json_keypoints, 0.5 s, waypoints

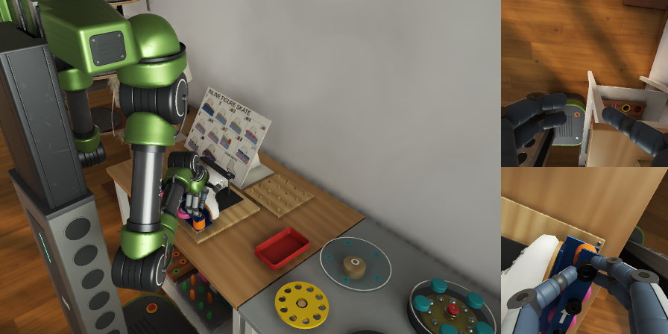R 264 -104 116, -1 0 -100, -92 -40 0, 16, tips 0 -17 144, 12 16 146, -12 17 146. L 203 601 82, 0 0 -100, 100 -7 0, 38, tips 0 28 129, 12 -27 131, -12 -27 130. Base. Camera -333 -908 960, 60 57 -56, 71 -71 3
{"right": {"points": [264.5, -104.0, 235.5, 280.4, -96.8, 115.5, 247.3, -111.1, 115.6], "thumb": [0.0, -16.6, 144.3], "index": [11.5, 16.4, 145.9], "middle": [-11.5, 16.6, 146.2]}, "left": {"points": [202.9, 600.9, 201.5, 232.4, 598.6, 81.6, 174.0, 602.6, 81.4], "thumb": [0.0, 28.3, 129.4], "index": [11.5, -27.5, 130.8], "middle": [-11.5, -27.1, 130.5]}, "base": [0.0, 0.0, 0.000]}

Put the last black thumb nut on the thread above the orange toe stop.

{"right": {"points": [263.4, -104.2, 226.4, 272.5, -100.0, 106.3, 253.0, -108.4, 106.4], "thumb": [0.0, -4.2, 139.3], "index": [11.5, 6.7, 142.3], "middle": [-11.5, 3.9, 141.4]}, "left": {"points": [203.0, 600.9, 201.4, 232.5, 598.7, 81.5, 174.1, 602.7, 81.4], "thumb": [0.0, 27.6, 129.1], "index": [11.5, -27.0, 130.7], "middle": [-11.5, -27.2, 130.4]}, "base": [0.2, 0.0, 0.000]}
